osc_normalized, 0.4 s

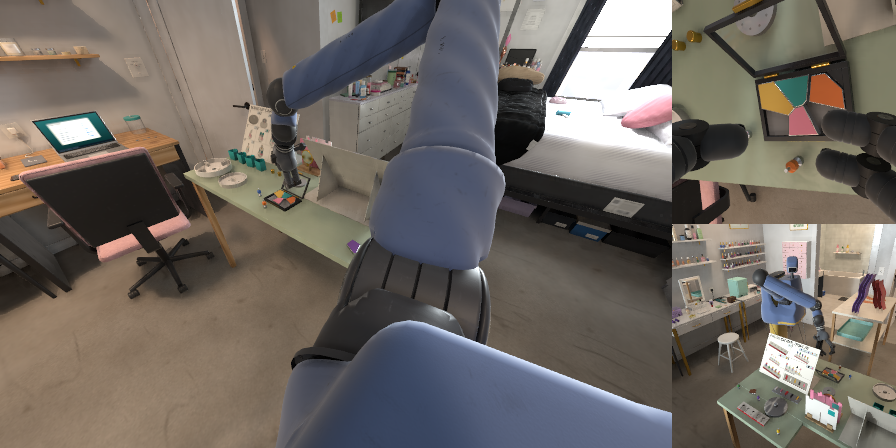R 616 -756 950, 39 -37 -84, -75 41 -52, 47, tips 0 -36 159, 15 34 160, -15 34 160. Base. Head -66 39. Camera 88 -86 1376, 32 -71 -63, -91 -41 0

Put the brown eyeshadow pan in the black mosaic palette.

[-0.267, -0.074, 0.341, -0.068, -0.536, -0.471, 0.38, 0.000, 0.000, 0.000, 0.000, 0.000, 0.000, 0.000, 0.000, 0.000, 0.000, 0.000, 0.000, 0.000, 0.000]
